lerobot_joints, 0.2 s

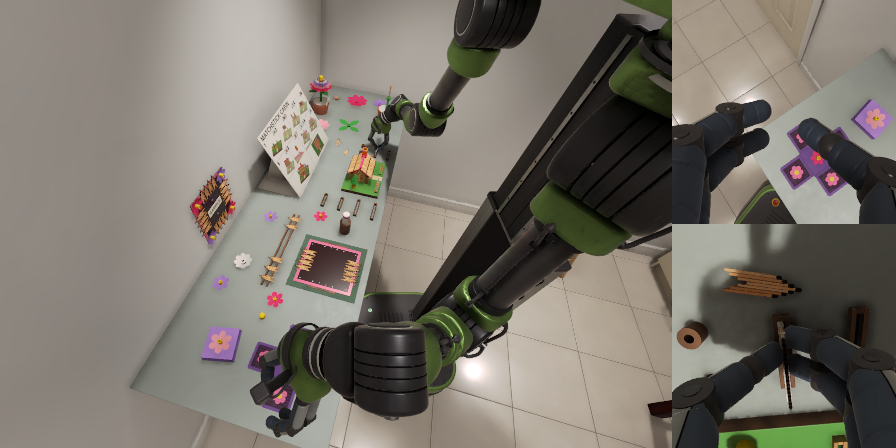R joints 90 19 53 42 -66 91, 146 -714 32, -1 0 -100, -96 29 2, 0, tips 0 -8 144, 12 7 146, -12 7 146. L joints 33 5 136 40 -104 104, 482 397 421, 43 30 -85, 57 -82 0, 20, tips 0 19 145, 12 -18 147, -12 -18 147. Torso joints 816. Base. Camera 418 459 935, -5 -61 -79, -100 2 5
{"right_j1.pos": 89.9, "right_j2.pos": 19.2, "right_j3.pos": 53.1, "right_j4.pos": 41.5, "right_j5.pos": -65.8, "right_j6.pos": 91.3, "right_grip.pos": 0, "right_thumb_x.pos": 0.0, "right_thumb_y.pos": -7.6, "right_thumb_z.pos": 143.6, "right_index_x.pos": 11.5, "right_index_y.pos": 7.4, "right_index_z.pos": 145.7, "right_middle_x.pos": -11.5, "right_middle_y.pos": 7.4, "right_middle_z.pos": 146.1, "left_j1.pos": 32.5, "left_j2.pos": 4.9, "left_j3.pos": 136.4, "left_j4.pos": 40.1, "left_j5.pos": -104.0, "left_j6.pos": 103.9, "left_grip.pos": 16, "left_thumb_x.pos": 0.0, "left_thumb_y.pos": 19.1, "left_thumb_z.pos": 145.5, "left_index_x.pos": 11.5, "left_index_y.pos": -17.6, "left_index_z.pos": 146.8, "left_middle_x.pos": -11.5, "left_middle_y.pos": -17.6, "left_middle_z.pos": 146.8, "t1.pos": 816.2, "forward.pos": 0.0, "left.pos": 0.0, "turn_left.pos": 0.0}

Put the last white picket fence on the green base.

{"right_j1.pos": 89.6, "right_j2.pos": 17.8, "right_j3.pos": 58.8, "right_j4.pos": 40.4, "right_j5.pos": -68.9, "right_j6.pos": 94.6, "right_grip.pos": 0, "right_thumb_x.pos": 0.0, "right_thumb_y.pos": 17.5, "right_thumb_z.pos": 128.3, "right_index_x.pos": 11.5, "right_index_y.pos": -13.0, "right_index_z.pos": 134.5, "right_middle_x.pos": -11.5, "right_middle_y.pos": -15.1, "right_middle_z.pos": 133.8, "left_j1.pos": 32.6, "left_j2.pos": 4.9, "left_j3.pos": 136.4, "left_j4.pos": 40.1, "left_j5.pos": -104.0, "left_j6.pos": 103.9, "left_grip.pos": 16, "left_thumb_x.pos": 0.0, "left_thumb_y.pos": 19.4, "left_thumb_z.pos": 145.6, "left_index_x.pos": 11.5, "left_index_y.pos": -17.9, "left_index_z.pos": 147.2, "left_middle_x.pos": -11.5, "left_middle_y.pos": -18.0, "left_middle_z.pos": 147.2, "t1.pos": 816.2, "forward.pos": 0.0, "left.pos": -0.1, "turn_left.pos": 0.0}
